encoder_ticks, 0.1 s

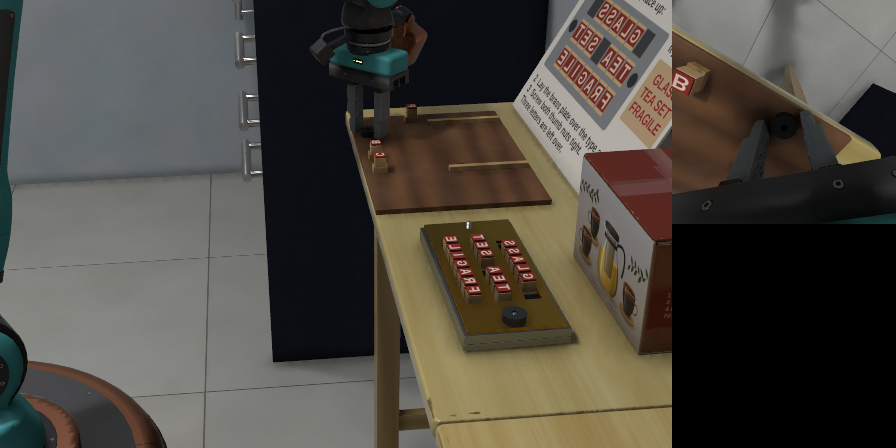R joints -41 9 109 0 62 -13, 546 425 22, 0 0 -100, -82 58 0, 34. Camera 613 -1014 606, -7 88 -46, 100 7 -2
1579,2152,3291,2047,2750,1896,34

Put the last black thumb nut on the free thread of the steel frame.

1579,2151,3294,2048,2745,1896,13
